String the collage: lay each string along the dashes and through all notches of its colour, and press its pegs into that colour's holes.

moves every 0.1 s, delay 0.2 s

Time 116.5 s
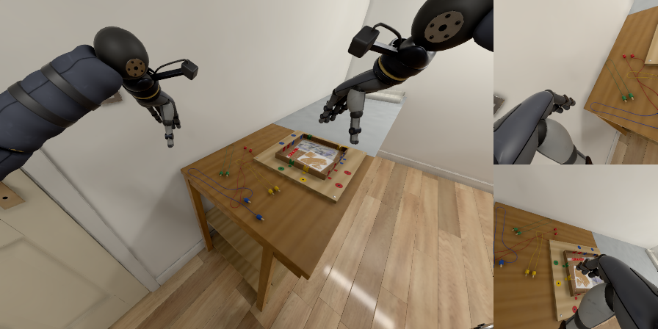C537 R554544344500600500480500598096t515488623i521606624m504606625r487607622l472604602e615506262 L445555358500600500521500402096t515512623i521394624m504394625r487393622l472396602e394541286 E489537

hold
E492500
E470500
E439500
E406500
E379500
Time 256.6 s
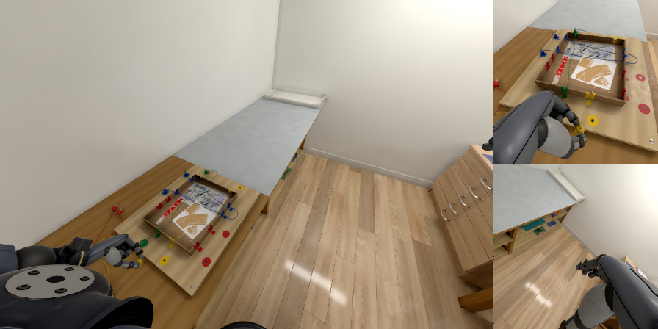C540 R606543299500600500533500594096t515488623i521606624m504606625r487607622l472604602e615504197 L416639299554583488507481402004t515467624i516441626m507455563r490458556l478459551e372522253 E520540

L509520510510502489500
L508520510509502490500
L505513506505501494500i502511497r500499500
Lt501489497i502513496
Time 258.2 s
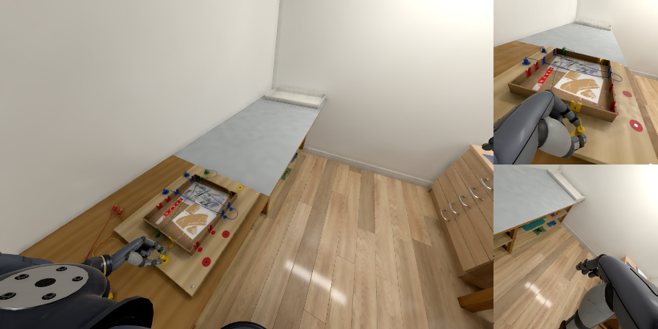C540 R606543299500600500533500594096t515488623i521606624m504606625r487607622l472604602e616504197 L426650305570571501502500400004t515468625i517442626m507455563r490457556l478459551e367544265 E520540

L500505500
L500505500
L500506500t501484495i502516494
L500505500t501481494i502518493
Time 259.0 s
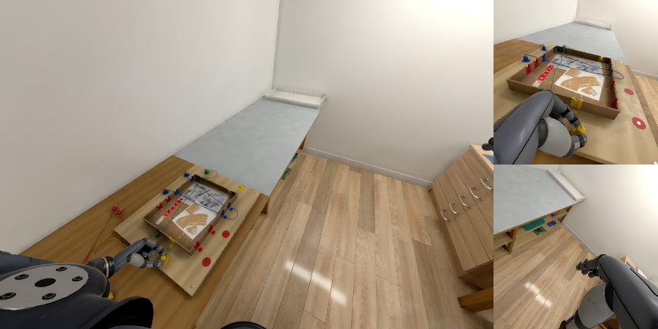C540 R606543299500600500533500594096t515488623i521606624m504606625r487607622l472604602e616505198 L425653306571571501502500400004t516468625i516443626m507455563r490457556l478459551e367547268 E520540

Lt503469487i506530485
L500503500t504463482i507535480
L500505500t504462481i507536479
L499507499
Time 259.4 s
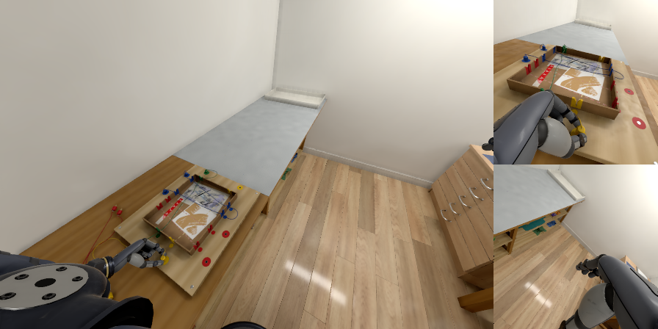C540 R606543299500600500533500594096t515488623i521606624m504606625r487607622l472604602e616505198 L425653306571571501502500400003t516467624i516443626m507455563r490457556l478459551e367547268 E520540

L499509499
L500509499
L499508498
hold
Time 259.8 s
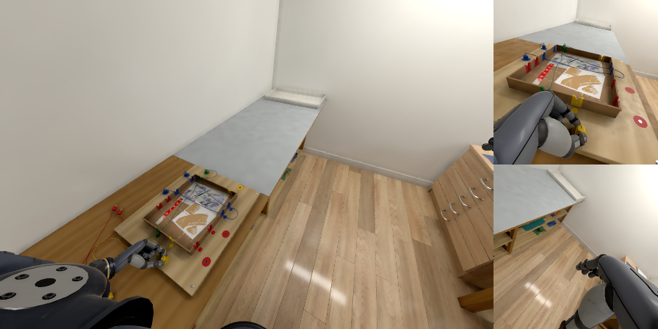C540 R606543299500600500533500594096t515488623i521606624m504606625r487607622l472604602e615505198 L425654306571571502502500400003t517467624i517443626m507455563r490457556l478459551e367549269 E520540

L500508499
L500508499498500501500
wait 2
L500504499499500500500t503463482
L500500500500500500500t501472488i504527486m500500502r500501502l500500501
L500500500t499492497i500507496m500500504r500503504l501502505
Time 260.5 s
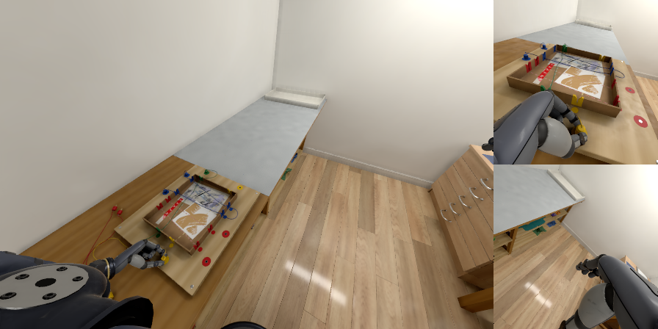C540 R606543299500600500533500594096t515488623i521606624m504606625r487607622l472604602e615505198 L425655306571570502502500400002t517467624i517443626m507455563r490457556l478459551e367549270 E520540

L499499500t499506500i499491499m500502508r500502506
L494490500t498508500i498489500m499501508l500501506
L487479501500500501500t499508500i499489500
L480474506501500507500t499504500i499495500m500500502r500500502l500500502
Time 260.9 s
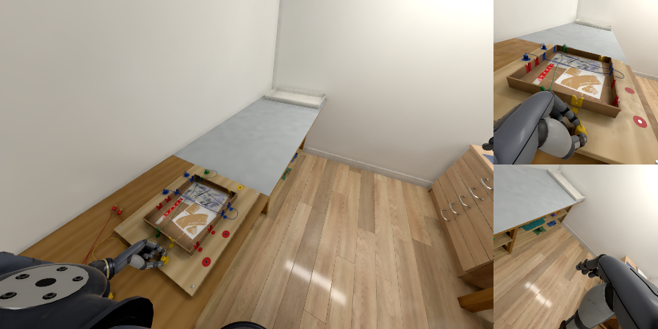C540 R606542299500600500533500594096t515488623i521606624m504606625r487607622l472604602e616504197 L425654305571570502502500400005t516468624i516441625m507456568r490460561l479461555e367548269 E520540

L476474513502501512500t500500501i500500501m500500502r500500502l501500501e503469472
L475476517503501515500t500499500i500502500r500500502
L474479519504501517500i500502500r500500502
L475481519505502517500
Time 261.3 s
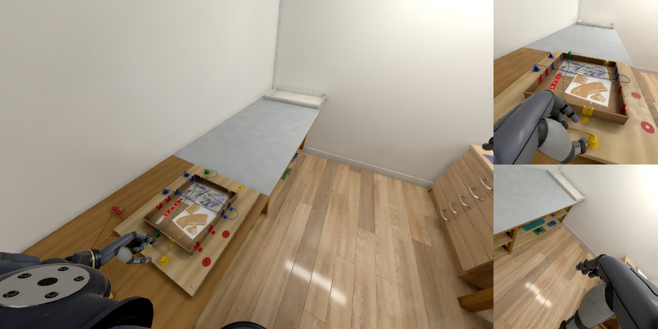C540 R606542299500600500533500594096t515488623i521606624m504606625r487607622l472604602e616504198 L417644308564577502501502400016t515475624i515431625m506457573r490460564l478461559e368537259 E520540

L475482519505503517500t500499500i500501500
L475483519505503517500t501494499i501505499m500500499r500500499l500500499
L476485518505504517500t500501500i500501500m500499500r500500501l500501500
L478487517505506516500t500501500r500500501
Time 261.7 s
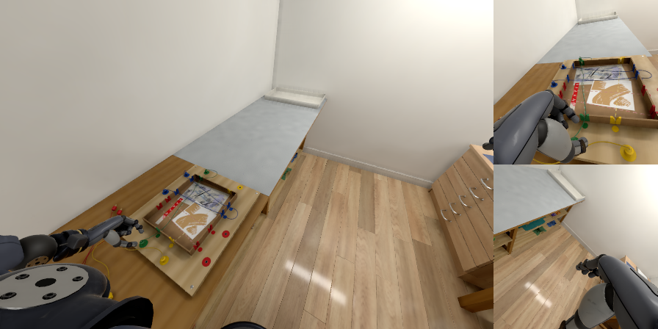C540 R606542299500600500533500594096t515488623i521606624m504606625r487607622l472604602e616504197 L405636316542591506497508400014t515474624i515432625m506457574r490460566l479461559e370528251 E520540

L479490516505508515500m500500501l500500501
L480493515505510514500
L482495514505511514500i500501500
L484498513504511513500i499500500
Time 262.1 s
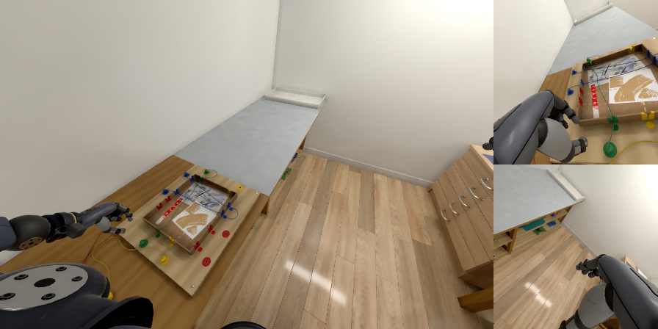C540 R606542299500600500533500594096t515488623i521606624m504606625r487607622l472604602e615504198 L394630324519598510485513402013t515473624i515433625m506456574r490460566l479461559e372525248 E520540

L485500512504512512500
L486501510505513511500
L486502509505514511500
L487504509505514511500
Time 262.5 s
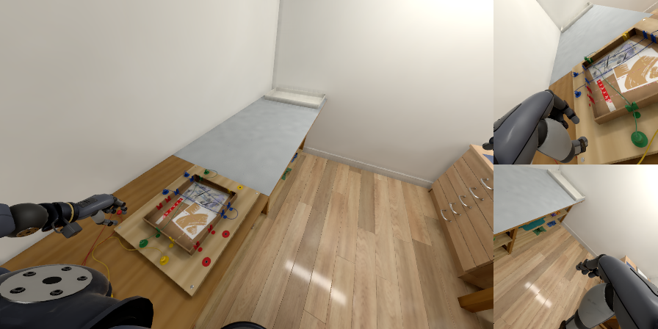C540 R606542299500600500533500594096t515488623i521606624m504606625r487607622l472604602e616504198 L386629330502599515466515407013t515473624i515433625m506457574r490460567l479461560e372523253 E520540

L488506509504514510500
L488506508505514509500
L489506507505514509500
L489506507506514509500
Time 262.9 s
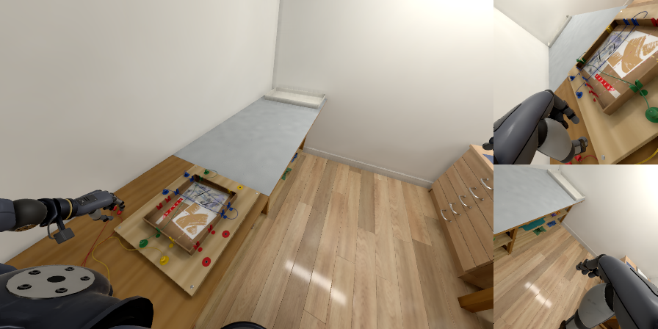C540 R606542299500600500533500594096t515488623i521606624m504606625r487607622l472604602e616504198 L379631334490597523444513418013t515473624i515433625m506457574r490460567l479461560e372524258 E520540

L488507507506515509500
L488507507507515508500
L488507506507514507500
L488507507508514507500
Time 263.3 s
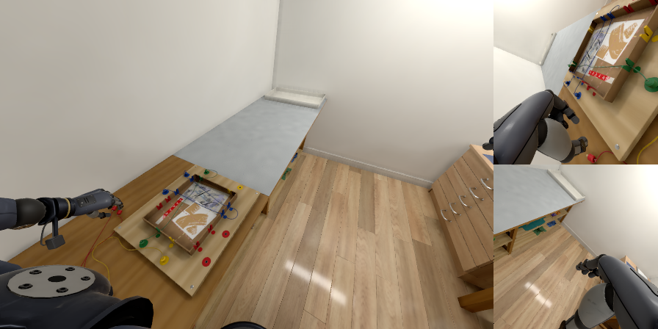C540 R606542299500600500533500594096t515488623i521606624m504606625r487607622l472604602e616504198 L374633338483592534426511434013t515473624i515433625m506457574r490460567l479461560e371528260 E520540

L487507507508514507500
L487507507509514507500
L487508506509515506500
L487510507509514506500
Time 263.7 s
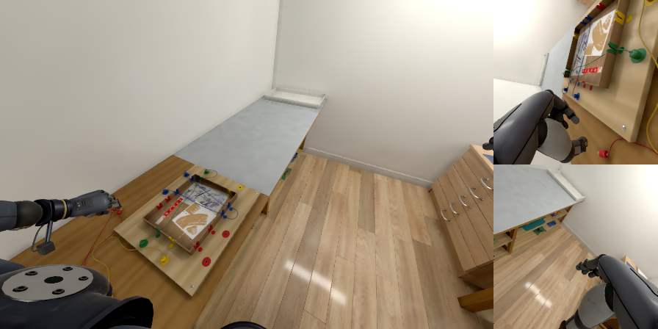C540 R606542299500600500533500594096t515488623i521606624m504606625r487607622l472604602e616504197 L368636342482586549412509453013t515473624i515433625m506457574r490460567l479461560e369534263 E520540

L486513507510513506500
L486516508511513506500
L486519508512512506500
L487521507512511505500
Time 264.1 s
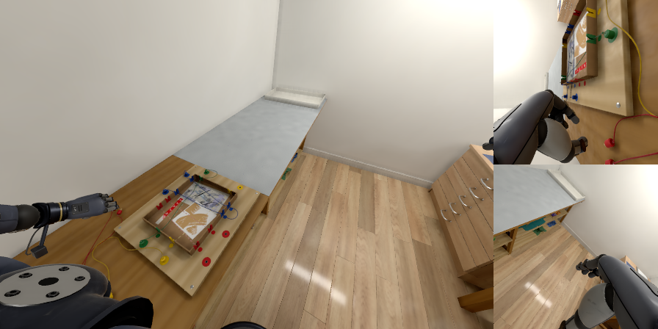C540 R606542299500600500533500594096t515488623i521606624m504606625r487607622l472604602e616504197 L363640345487576564404505474013t515473624i515433625m506457574r490460567l479461560e368543267 E520540

L488519506511509504500
L493512504506505502500
L498504501502501501500
hold
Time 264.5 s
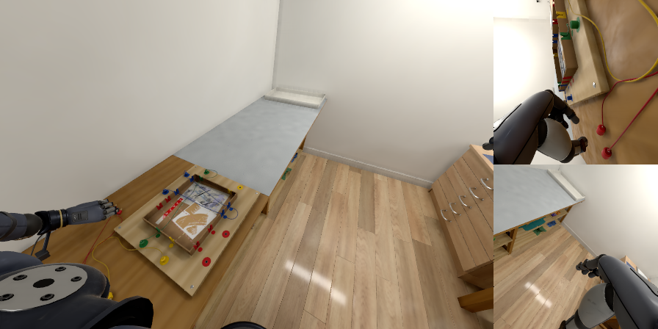C540 R606542299500600500533500594096t515488623i521606624m504606625r487607622l472604602e616504197 L357648349494563578400501492013t515473624i515433625m506457574r490460567l479461560e369555276 E520540

hold
hold
hold
L500510504
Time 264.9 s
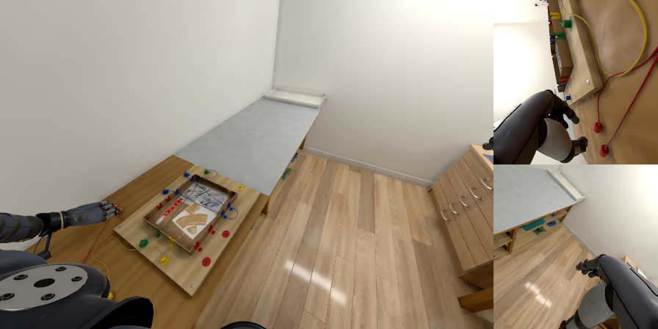C540 R606542299500600500533500594096t515488623i521606624m504606625r487607622l472604602e615504198 L356649349494561579400500493013t515473624i515433625m506457574r490460567l479461560e369557277 E520540

L500519506
L501523507
L500521507t500497500i501505500
L500513504t500496500
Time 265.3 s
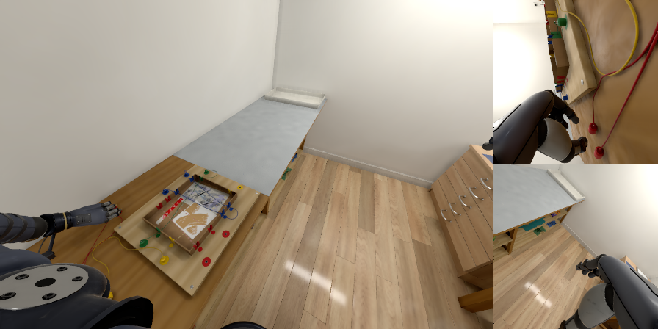C540 R606542299500600500533500594096t515488623i521606624m504606625r487607622l472604602e616504198 L357653351494561579400500493013t515473624i515433625m506457574r490460567l479461560e370561280 E520540

L500504501i501506500
Lt500497500i500505500
Lt500497501i500506500
L500500500499500500500i501506500
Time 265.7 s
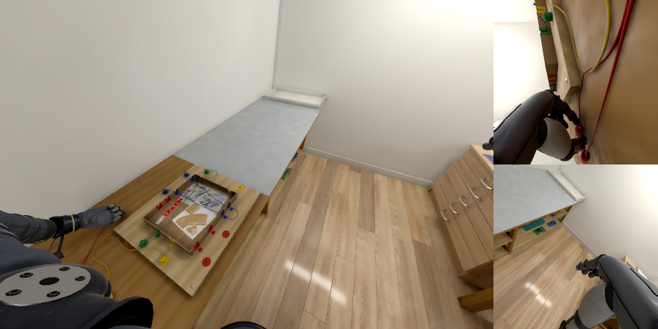C540 R606542299500600500533500594096t515488623i521606624m504606625r487607622l472604602e616504197 L357659352494561579400500493008t515470624i516438626m506457574r490460567l479461560e372567284 E520540

Lt500498499i501504498r500500499
Lt501492497i501509496m500500498r500500497l500500498
L499499499t502486495i502513495m500500497l501500497
L499490496t502482494i503516494m500500497r500500497
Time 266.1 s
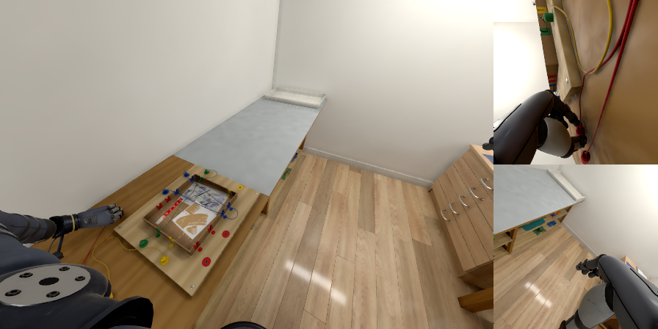C540 R606542299500600500533500594096t515488623i521606624m504606625r487607622l472604602e615504197 L357659352494562578400500493005t515469625i516441626m506457574r490460566l479461560e372566284 E520540

L500480492500499500500t501488496i502511496m500500497r500500497l501499497
L500473487499495501500t501493498i501507498m500500497r500500497
L500471482497491502500m500500497r500500497l500500498
L501473479496488503500m500500497r500500497l500500498
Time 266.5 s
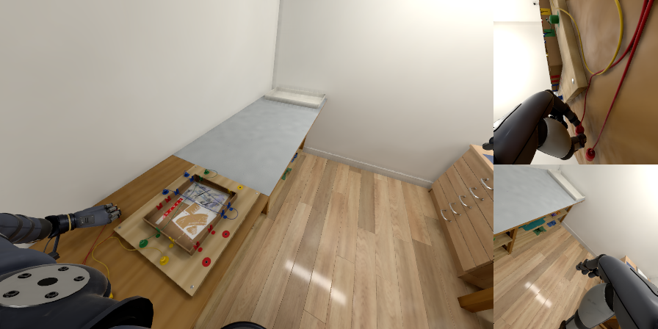C540 R606542299500600500533500594096t515488623i521606624m504606625r487607622l472604602e616504197 L357655350494562578400500492003t515468624i516442625m506456571r490460562l479461556e371562280 E520540

L501476478495485504500m500500497l500500498
L502478478494484504500m500500497r500499497l500499498e499465462
L503481478493485503500
L508486477492485502500m500500497l500499498
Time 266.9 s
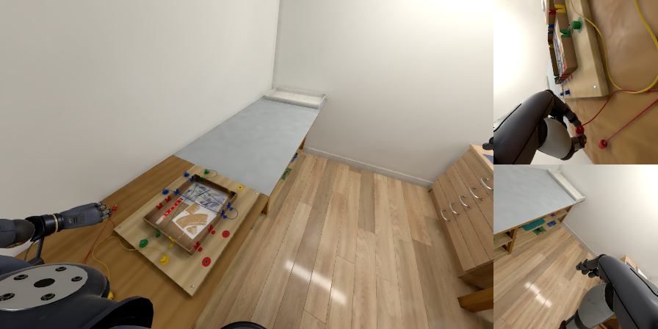C540 R606542299500600500533500594096t515488623i521606624m504606625r487607622l472604602e616504198 L356643342477565572404494474004t515468624i516442626m506456567r490460559l479460554e367544266 E520540

L513491477490486501500
L519496478489487500500m500499498r500499499l500499499
L522500479488487499500
L523502479487487498500
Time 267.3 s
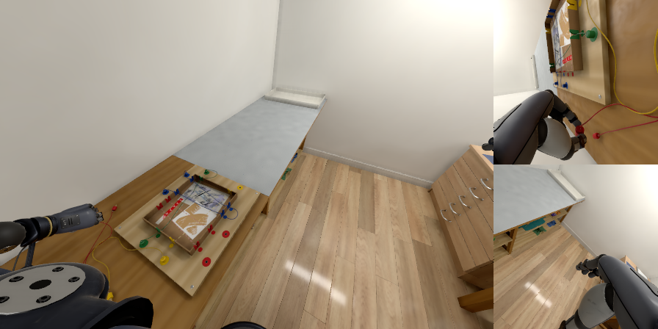C540 R606543299500600500533500594096t515488623i521606624m504606625r487607622l472604602e616504198 L359637331459572556412486454004t515468624i516442626m506456564r490459557l478459551e369532253 E520540

L524503478487488497500r499499500
L524503477487488497500
L524503478487488497500t501492498i501508497
L525503478487489496500t501490497i501510496
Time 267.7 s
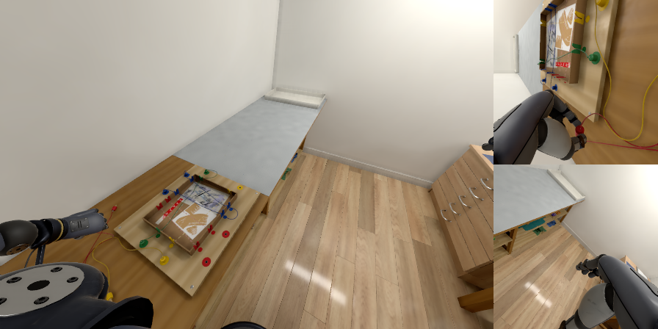C540 R606543299500600500533500594096t515488623i521606624m504606625r487607622l472604602e616504197 L369638321453582532422478441005t515468624i516442626m507455563r490458556l478458551e370529246 E520540

L525503478486490496500t501493498i501507498r500499499e501498501
L526503479484491496500e501495509
L528502481484493495500e501493516
L529502482484496494500e501494520
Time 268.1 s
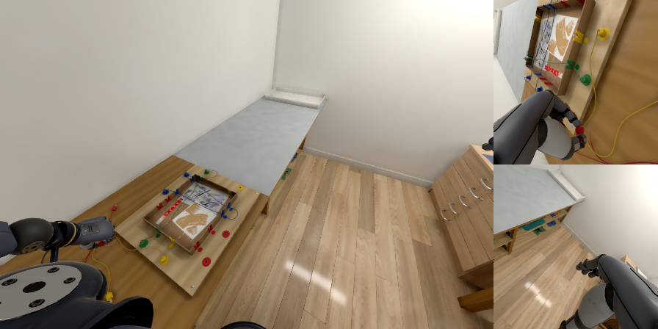C540 R606543299500600500533500594096t515488623i521606624m504606625r487607622l472604602e616504198 L379640310454588507432470434005t515468624i516442625m507455563r490457556l478458551e371528243 E520540

L528503482483497494500e500498520
L529503482483497494500e499503518
L529502483483498494500e497507515
L529502483483499494500
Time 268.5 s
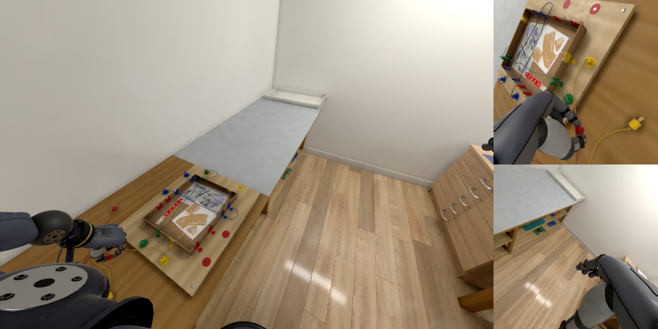C540 R606543299500600500533500594096t515488623i521606624m504606625r487607622l472604602e616505197 L392641301461590481434459437005t515468624i516442626m507455563r490457556l478458551e371526250 E520540

L529503482483499493500
L529503482483499493500
L529502483484499493500
L532502486485500493500
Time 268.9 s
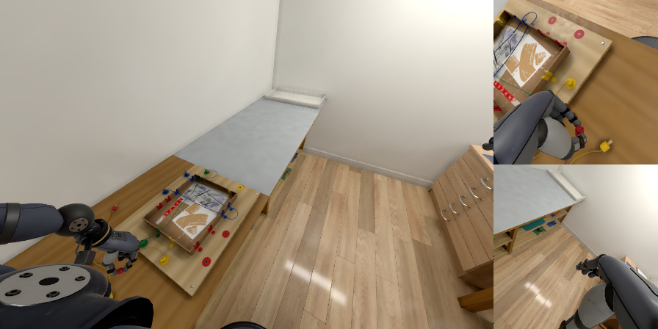C540 R606542299500600500533500594096t515488623i521606624m504606625r487607622l472604602e616504198 L406642292471586457431450448005t515468624i516442626m507455563r490457556l478458551e370531258 E520540

L535502491486502492500
L536501497489503490500
L537500504492503490500
L538500507493503490500
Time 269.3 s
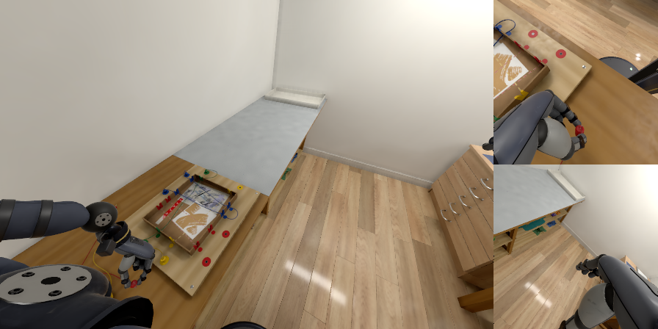C540 R606542299500600500533500594096t515488623i521606624m504606625r487607622l472604602e616504198 L420642285479576439425448460005t515468624i516442626m507455563r490457556l478458551e368540267 E520540

L538500508494503490500
L537500509494503490500
L537500509494503491500
L538499512494503491500
